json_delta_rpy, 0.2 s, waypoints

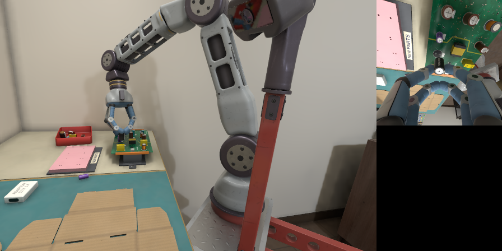R 736 81 902, -32 21 -93, -54 -84 0, 15, tips 18 -15 146, 18 16 146, -18 6 143, -18 -5 143. Base. Camera 224 591 1129, 43 -87 -26, -88 -46 8

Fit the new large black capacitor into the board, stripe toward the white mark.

{"arm": {"position": {"x": -0.1, "y": -0.2, "z": -0.1}, "grip": 0.01, "thumb": {"thumb_x": 0.0, "thumb_y": 17.3, "thumb_z": -7.9}, "index": {"index_x": 0.0, "index_y": -24.9, "index_z": -11.9}, "middle": {"middle_x": 0.0, "middle_y": -14.6, "middle_z": -7.9}, "ring": {"ring_x": 0.0, "ring_y": 14.1, "ring_z": -7.9}}}
